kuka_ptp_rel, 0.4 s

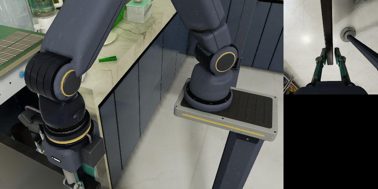R joints -42 27 35 101 -18 58 89, 259 384 1043, 0 0 -100, -8 -100 0, 24. Camera 66 569 1440, 31 -71 -63, -92 -39 -1

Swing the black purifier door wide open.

PTP_REL {A1 2.44, A2 -3.04, A3 3.27, A4 -3.65, A5 1.75, A6 6.59, A7 -1.23}
GRIP(66.6)
